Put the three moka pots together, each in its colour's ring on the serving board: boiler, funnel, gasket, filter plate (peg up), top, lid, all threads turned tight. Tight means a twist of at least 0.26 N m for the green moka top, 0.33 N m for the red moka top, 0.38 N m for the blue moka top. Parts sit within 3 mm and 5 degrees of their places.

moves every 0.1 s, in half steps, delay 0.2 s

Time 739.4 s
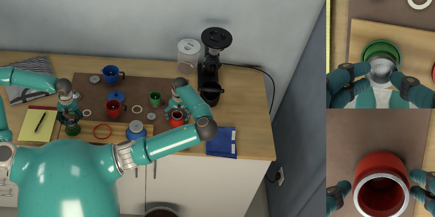C552 R532880536500600500600500506071t500455645i512543647m488544647e554806466 L409867518500600500600500507023t500520644i512480646m488480646e336796515

L500502500
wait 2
Rt500509500i500492500m500492500 L500500500500502500500t500494499i500504499m500505499
R500500500500502500500t500511500i500489500m500488500 L500498500t500503500i500497500m500497500
Rt500501500i500499500m500499500 L500496500500502500500t500512501i500488501m500489501
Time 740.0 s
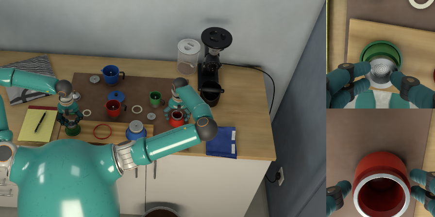C552 R532880536500600500600500506071t500456645i512543647m488544647e554806466 L409869518500600500600500507023t500520644i512480646m488480646e336797515

Rt500503499i500498499m500498499 L500494500t500516501i500485501m500486501e502492496
Rt500510499i500494499m500494499 L500490500m500488500e501488494
Rt500517497i500488498m500488498 L500486503t500507500
L499476523
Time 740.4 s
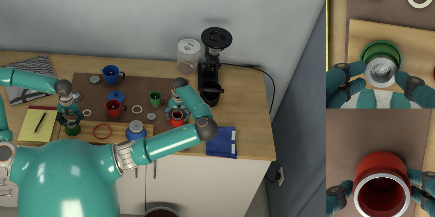C552 R532880536500600500600500505061t500461645i512538647m488539647e554806466 L409868518500600500600500505045t500531646i512470647m488470647e337795514

R497496500t500517497i500485498m500485498 L497470547500498500500
R492468499500498500500t500517497 L495472581
R478436497500496500500e501500494 L491482609
R448424491500492500500 L489494620
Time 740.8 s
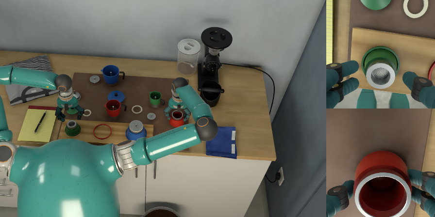C552 R532879536500600500600500506057t500463645i512537646m488537647e554805465 L409862525500600500600500506053t500536645i512466647m488466646e336795514

R422430485500490500500 L490506619e526522518
R410436482498490501500 L490516619e533526521
R405438483498492501500 L491524616e539532523
R403440482498490501500 L492526600
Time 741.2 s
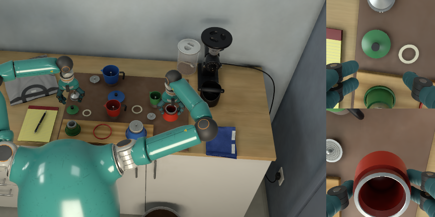C552 R521865534501600501599499511057t500463645i512537646m488537647e554806466 L406861548500600499600500506053t500536645i512465647m488466646e339799517

R401446481500490500500 L494524579502500499500
R396456480500490500500 L496514545
R392470478498488501500
R390490479498488501500e452518600
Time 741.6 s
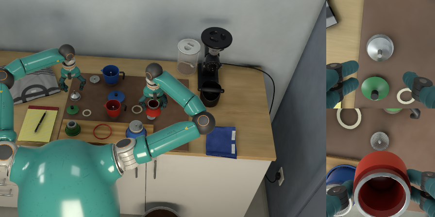C552 R500852530501600501598499518057t500463645i512537646m488537647e553811479 L404866570500600499600500506053t500536645i512465647m488466646e348806522

R390510479498488501500e446506589 L502500499
R394532481498490501500e444502579
R405550483498490501500
R433558487 L500500500
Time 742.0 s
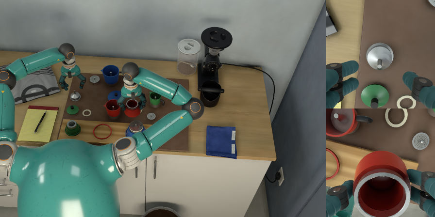C552 R476850525501600500596499527057t500463645i512537646m488537647e542815501 L404867571500600499600500506053t500536645i512465647m488466646e349807522

R462556493501496502500
R485536496
hold
hold
